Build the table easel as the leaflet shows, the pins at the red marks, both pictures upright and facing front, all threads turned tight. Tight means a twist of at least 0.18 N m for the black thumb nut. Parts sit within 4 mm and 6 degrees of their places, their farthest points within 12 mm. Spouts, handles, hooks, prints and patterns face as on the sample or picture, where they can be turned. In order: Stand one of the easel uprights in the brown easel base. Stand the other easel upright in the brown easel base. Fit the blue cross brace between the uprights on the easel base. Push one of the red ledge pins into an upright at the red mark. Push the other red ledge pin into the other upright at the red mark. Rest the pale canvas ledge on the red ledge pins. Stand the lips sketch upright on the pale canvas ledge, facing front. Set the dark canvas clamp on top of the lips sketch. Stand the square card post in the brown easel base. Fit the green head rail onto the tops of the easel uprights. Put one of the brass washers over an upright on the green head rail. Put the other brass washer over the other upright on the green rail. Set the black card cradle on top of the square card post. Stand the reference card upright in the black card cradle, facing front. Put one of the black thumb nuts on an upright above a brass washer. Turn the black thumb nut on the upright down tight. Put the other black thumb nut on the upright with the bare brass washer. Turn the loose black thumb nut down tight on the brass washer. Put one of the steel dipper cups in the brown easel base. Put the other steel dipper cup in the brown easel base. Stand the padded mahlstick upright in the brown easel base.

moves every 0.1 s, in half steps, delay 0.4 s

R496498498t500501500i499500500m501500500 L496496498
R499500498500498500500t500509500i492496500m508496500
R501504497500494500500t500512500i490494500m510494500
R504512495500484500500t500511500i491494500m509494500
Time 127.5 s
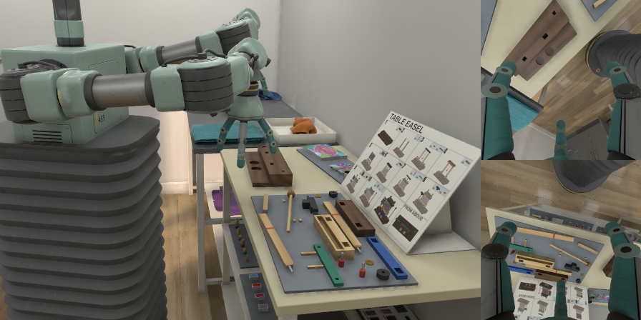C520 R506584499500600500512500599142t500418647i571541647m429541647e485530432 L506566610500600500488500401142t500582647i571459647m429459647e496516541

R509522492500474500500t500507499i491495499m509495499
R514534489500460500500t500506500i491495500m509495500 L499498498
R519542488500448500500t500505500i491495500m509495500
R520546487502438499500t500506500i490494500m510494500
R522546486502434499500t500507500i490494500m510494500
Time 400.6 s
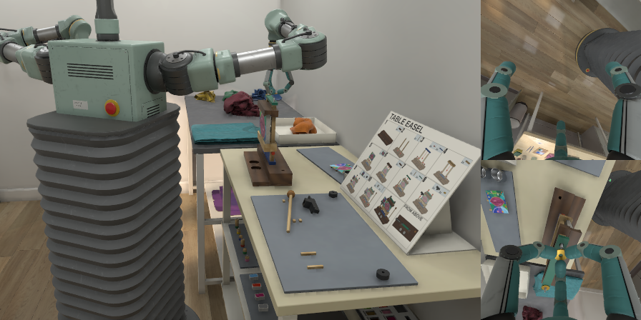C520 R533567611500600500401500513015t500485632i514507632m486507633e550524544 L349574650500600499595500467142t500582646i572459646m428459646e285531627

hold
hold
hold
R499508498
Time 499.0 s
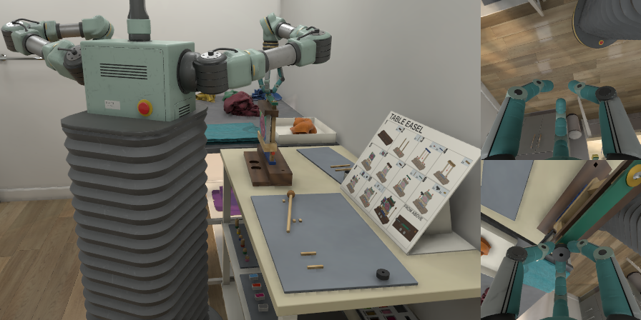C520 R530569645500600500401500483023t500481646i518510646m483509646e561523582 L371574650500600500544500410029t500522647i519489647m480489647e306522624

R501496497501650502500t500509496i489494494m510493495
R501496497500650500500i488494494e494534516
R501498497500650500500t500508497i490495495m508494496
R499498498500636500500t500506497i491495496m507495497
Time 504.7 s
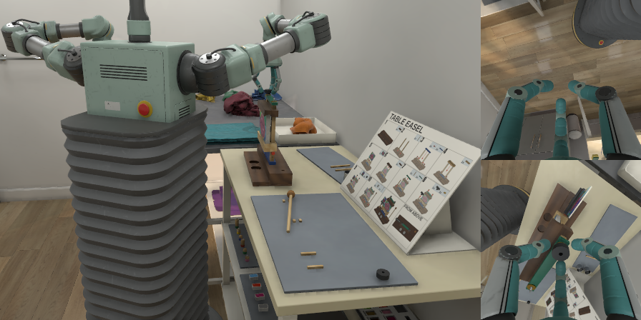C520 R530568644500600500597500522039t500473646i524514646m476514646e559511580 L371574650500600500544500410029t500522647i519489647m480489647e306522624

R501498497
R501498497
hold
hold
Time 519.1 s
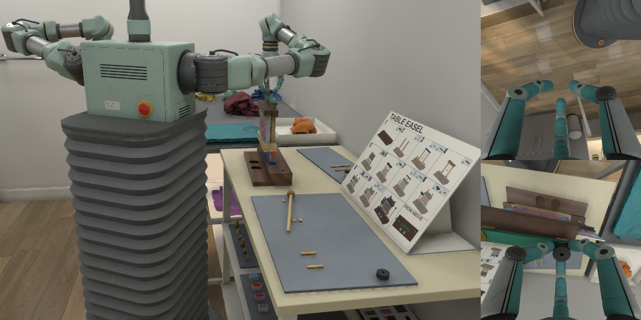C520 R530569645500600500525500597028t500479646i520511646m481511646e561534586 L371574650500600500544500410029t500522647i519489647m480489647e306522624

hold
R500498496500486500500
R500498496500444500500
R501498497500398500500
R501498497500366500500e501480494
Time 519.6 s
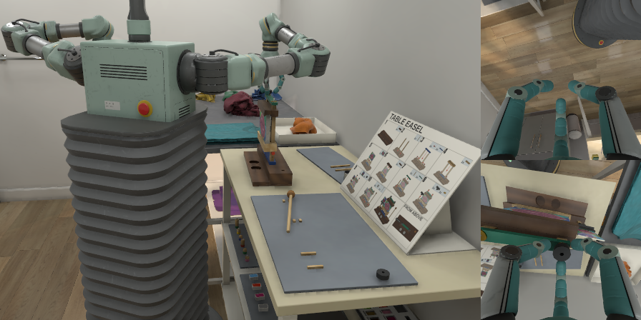C520 R530569645500600500525500597038t500473646i524513646m477514646e561533586 L371574650500600500544500410029t500522647i519489647m480489647e306522624

R501498497500352500500
R501498497500350500500
R501498497500348500500
R501498497500350500500
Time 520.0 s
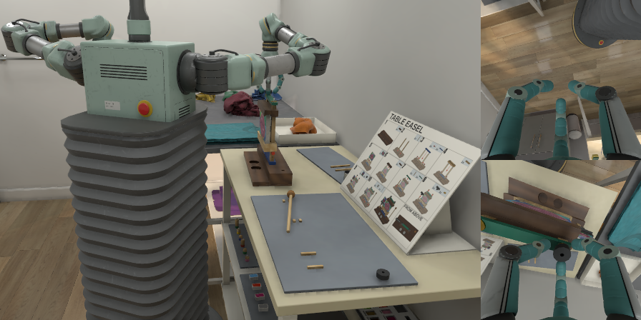C520 R530569644500600500502500600039t500473646i524514647m476514646e561532585 L371574650500600500544500410029t500522647i519489647m480489647e306522624

R501496497500348500500
R501496497500348500500
R501498497500348500500
R501498497500350500500
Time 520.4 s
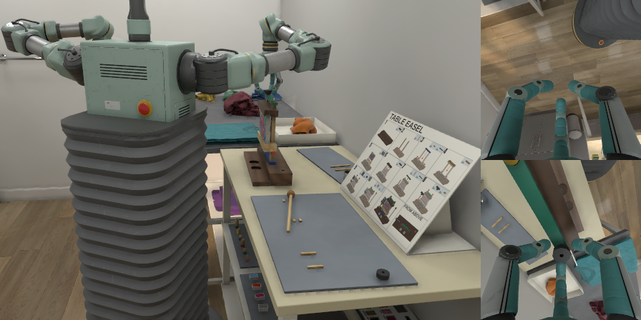C520 R530569644500600500427500569039t500473646i524514647m476514646e561528584 L371574650500600500544500410029t500522647i519489647m480489647e306522624

R501498497500350500500
R501498497500348500500
R501496497500348500500
R501498497500348500500
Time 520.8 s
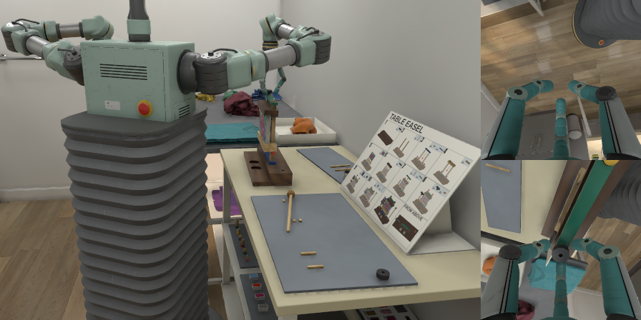C520 R530569644500600500400500491039t500473646i524514647m476514646e561523582 L371574650500600500544500410029t500522647i519489647m480489647e306522624

R501496497500348500500
R501498497500348500500
R499498498500348500500
R499498498500348500500
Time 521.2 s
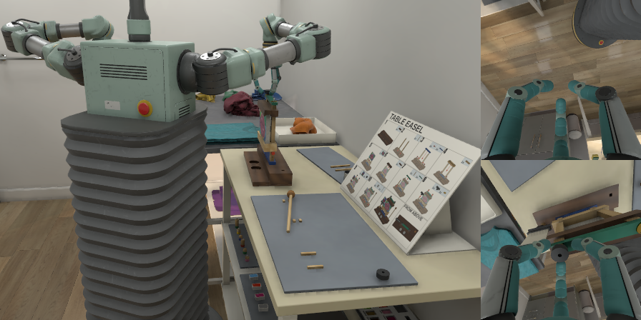C520 R530569644500600500441500419039t500473646i524514647m476514646e561519581 L371574650500600500544500410029t500522647i519489647m480489647e306522624

R501498497500350500500
R501498497500350500500
R501496497500348500500
R500498496500348500500
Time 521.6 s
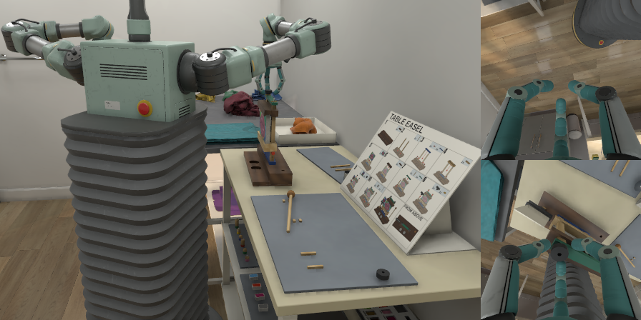C520 R530569644500600500521500402039t500473646i524514647m476514646e560516581 L371574650500600500544500410029t500522647i519489647m480489647e306522624

R501496497500348500500
R501498497500348500500
R501498497500348500500
R501498497500348500500
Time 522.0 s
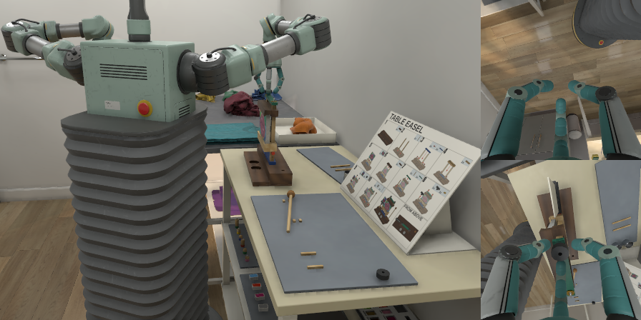C520 R530569644500600500587500451039t500473646i524514647m476514646e559513580 L371574650500600500544500410029t500522647i519489647m480489647e306522624

R501498497500362500500
R501498497500404500500
hold
hold
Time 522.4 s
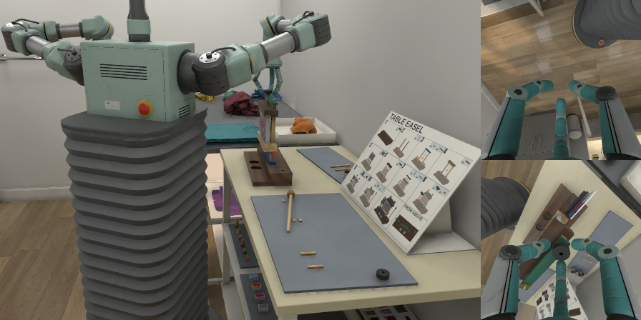C520 R530569645500600500594500533039t500473646i524514647m476514646e559510580 L371574650500600500544500410029t500522647i519489647m480489647e306522624

hold
hold
Ri499499500m501499500
Rt500509500i491495500m508495500
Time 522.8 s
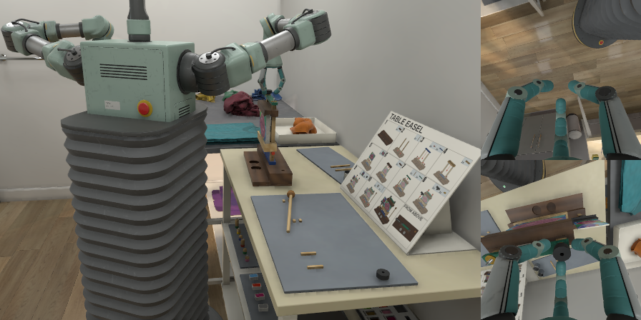C520 R530569644500600500558500582039t500473646i524514647m476514646e558509579 L371574650500600500544500410029t500522647i519489647m480489647e306522624

Rt500511500i490494500m510494500
Rt500508500i493496500m507496500
Rt500500499i497498498m503498498
Rt500503497i492496495m507496495
Rt500505497i490495494m508495495
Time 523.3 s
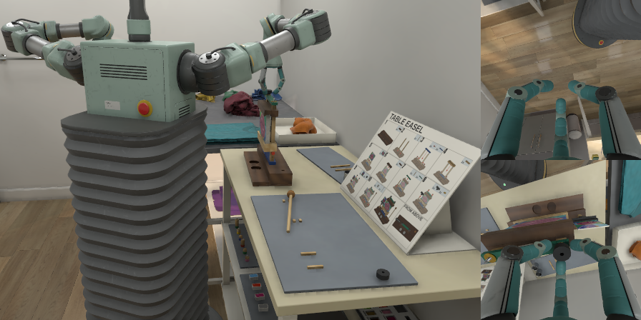C520 R530569644500600500557500582030t500478646i520511647m480512647e558509579 L371574650500600500544500410029t500522647i519489647m480489647e306522624

R501498497500530500500t500505497i491496495m507496496
R500496496500572500500i492496496
R500496496500610500500
R501496497500628500500
R501496497500632500500
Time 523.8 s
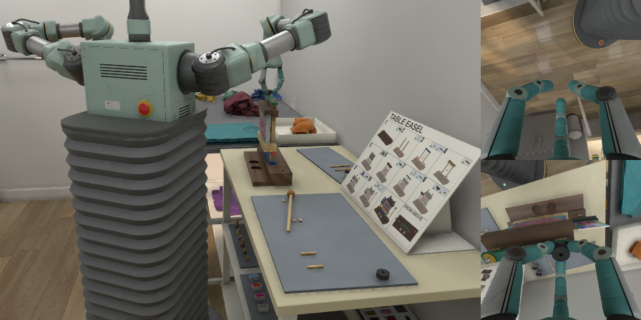C520 R530569645500600500557500582024t500480646i518510646m483509646e558509579 L371574650500600500544500410029t500522647i519489647m480489647e306522624

R501496497500634500500
R501496497500636500500
R501496497501636502500
R501496497502636499500
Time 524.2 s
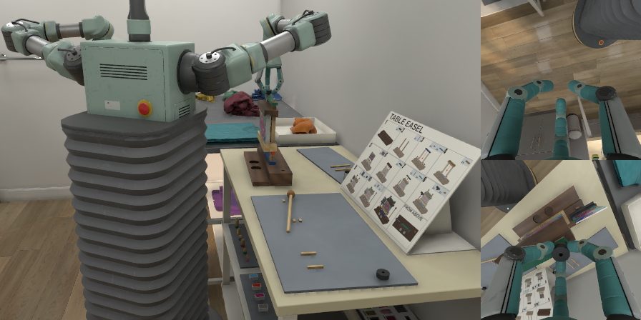C520 R530569644500600500588500547024t500480645i518509646m483510645e558510580 L371574650500600500544500410029t500522647i519489647m480489647e306522624

R500496496500636500500
R498496497500636500500
R499496498500634500500
R499496498500604500500
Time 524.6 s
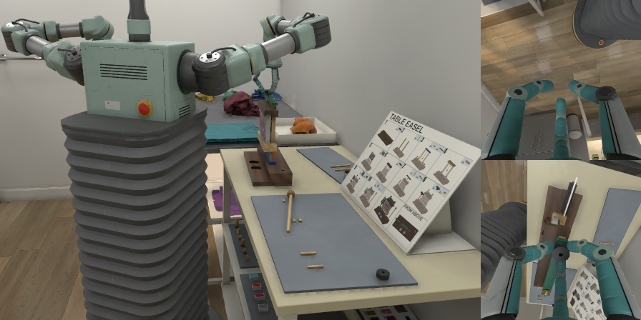C520 R530569644500600500597500474024t500480645i518509646m483510645e559512580 L371574650500600500544500410029t500522647i519489647m480489647e306522624

R501496497500564500500
hold
hold
hold
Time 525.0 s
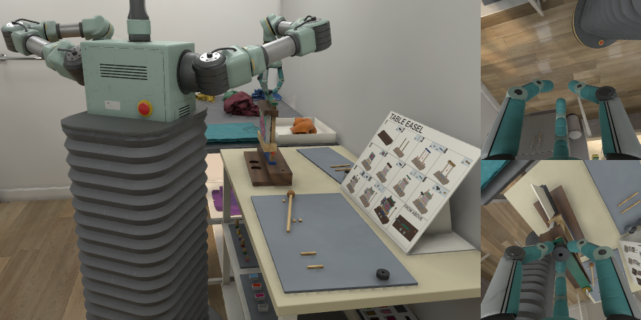C520 R530569644500600500552500415024t500480645i518509646m483510645e560515580 L371574650500600500544500410029t500522647i519489647m480489647e306522624

hold
R501496497502542499500
R501496497500584500500
R501496497500620500500
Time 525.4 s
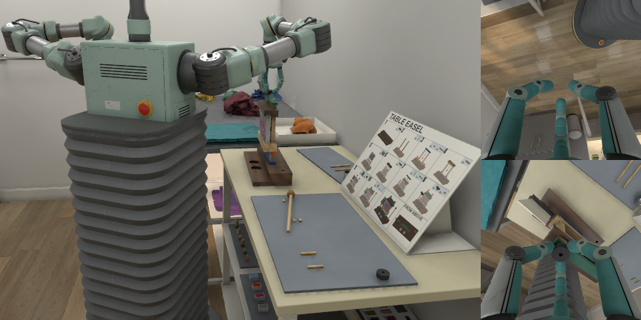C520 R530569644500600500527500404024t500480645i518509646m483510645e560515581 L371574650500600500544500410029t500522647i519489647m480489647e306522624

R501496497500632500500
R501496497500634500500
R501498497500636500500e502528511
R500496496500636500500
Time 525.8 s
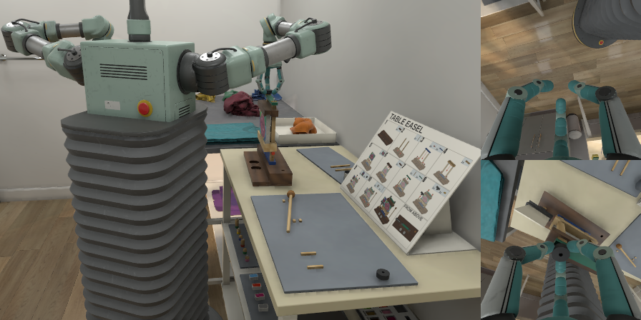C520 R530569644500600500502500400024t500480645i518509646m483510645e560516581 L371574650500600500544500410029t500522647i519489647m480489647e306522624

R500498496500636500500m506495496
R500496496500636500500
R501496497500634500500
R501496497500636500500
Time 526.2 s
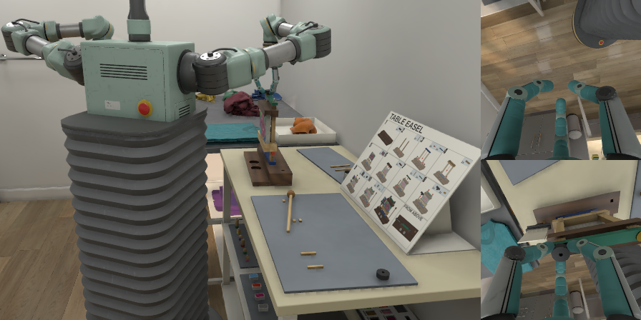C520 R530569645500600500433500426024t500480645i518509646m483510645e561519581 L371574650500600500544500410029t500522647i519489647m480489647e306522624

R499498498500628500500
R498498497500594500500
R500496496500552500500
R500496496t500506498i490497496m507493497
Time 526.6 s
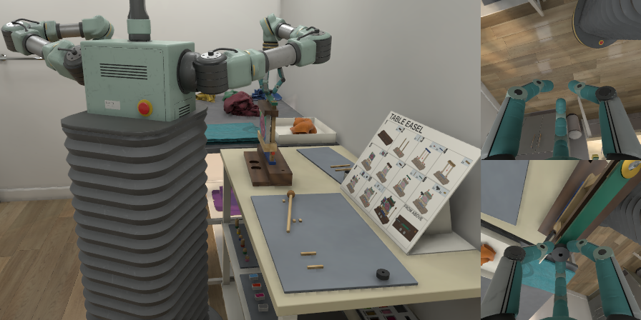C520 R530569644500600500400500492024t500479645i518509646m483509645e561523582 L371574650500600500544500410029t500522647i519489647m480489647e306522624

Rt500508497i488497495m508492496
Rt500509497i486496494m509491495
hold
R501498497500520500500t500511495i483494491m513489492
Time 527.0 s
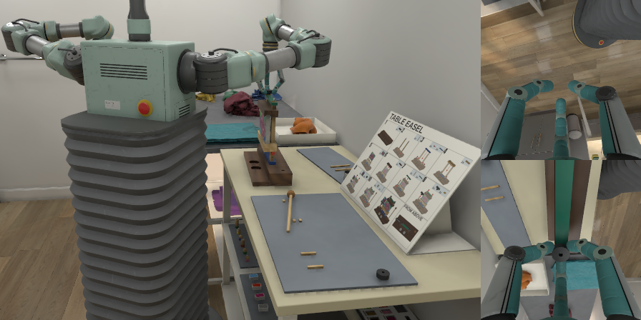C520 R530569644500600500409500540024t500479645i518508646m483510645e561526583 L371574650500600500544500410029t500522647i519489647m480489647e306522624

R501498497500556500500i482493491m513488492
R501498497500592500500t500512494
R500496496500612500500
R500496496500620500500i482494491
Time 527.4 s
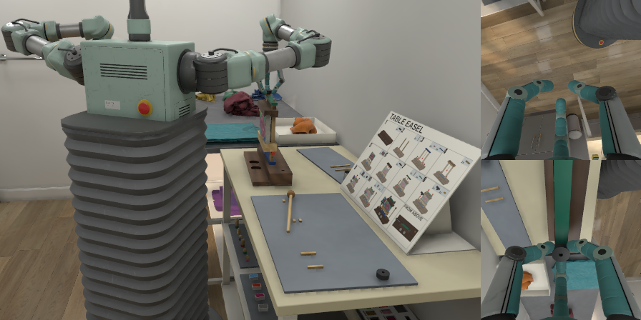C520 R530569644500600500409500541023t500480645i518509646m483510645e561526583 L371574650500600500544500410029t500522647i519489647m480489647e306522624

R500496496500622500500
R500498496500602500500
R498496497500566500500i481495491m512486492
Ri480498491m512484491
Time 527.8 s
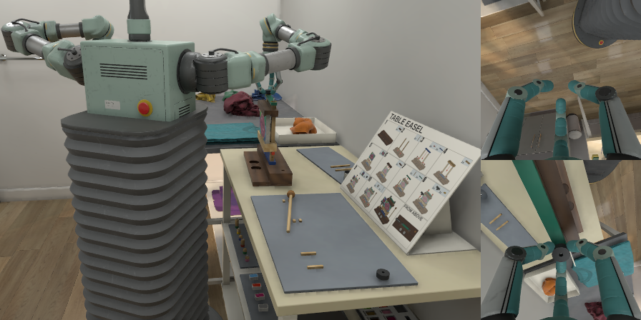C520 R530569644500600500437500578023t500481645i518508645m484510645e561528584 L371574650500600500544500410029t500522647i519489647m480489647e306522624

hold
R501496497i479500491m511482491
hold
Ri479501491m511481491
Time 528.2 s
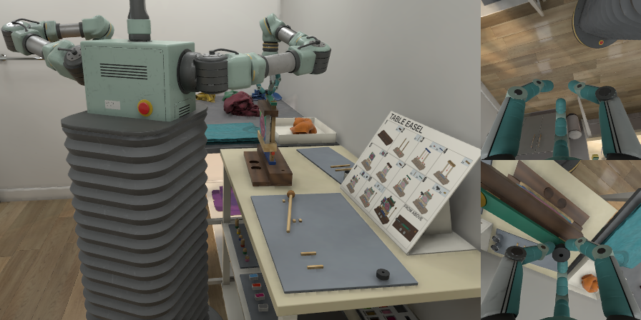C520 R530569644500600500485500599023t500481645i519505645m485512645e561531585 L371574650500600500544500410029t500522647i519489647m480489647e306522624

hold
Ri478502491
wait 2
Rt500506498i490498496m507492496
Rt500501500i502497500m500501500
Rt500499500i503498500m499501500
